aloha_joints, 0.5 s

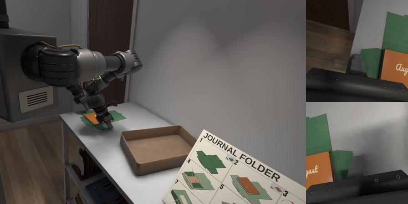R joints 92 8 -133 122 -74 -39 50, 455 -193 18, 43 -18 -88, -37 -93 1, 0. L joints 83 18 -111 100 -51 -34 -37, 563 83 18, 44 -17 -88, -36 -93 0, 0. Torso joints 739. Base. Camera -329 -740 561, 87 34 -35, 41 -90 14
[1.445, 0.320, -1.941, 1.746, -0.898, -0.598, -0.644, 0.00, 1.609, 0.134, -2.319, 2.132, -1.287, -0.685, 0.865, 0.00, 0.739, 0.000, 0.000, 0.000]

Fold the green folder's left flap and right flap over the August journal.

[1.444, 0.328, -1.940, 1.746, -0.888, -0.594, -0.656, 0.00, 1.608, 0.141, -2.320, 2.141, -1.286, -0.697, 0.867, 0.00, 0.739, 0.000, 0.000, 0.000]
